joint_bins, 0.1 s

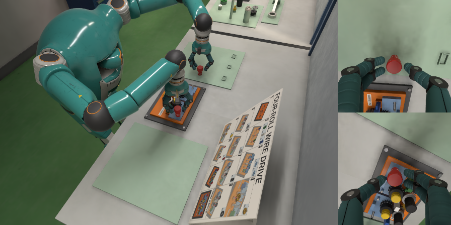R joints 102 49 -63 96 91 -98 -138, 504 -86 74, 0 0 -100, -88 -47 0, 35, tips 0 -27 145, 12 25 146, -12 25 147. L joints 98 70 -69 105 -85 89 58, 494 223 48, -1 0 -100, 100 2 -1, 36, tips 0 27 146, 12 -27 146, -12 -26 147. Torso joints 423. Base. Camera 768 -661 786, -31 57 -76, 91 41 -6

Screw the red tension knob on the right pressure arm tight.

128 128 128 128 128 128 128 70 128 128 128 128 128 128 128 128 128 128 128 128 128 128 128 128 61 128 124 128 128 132 128 128 131 128 128 128 128 128
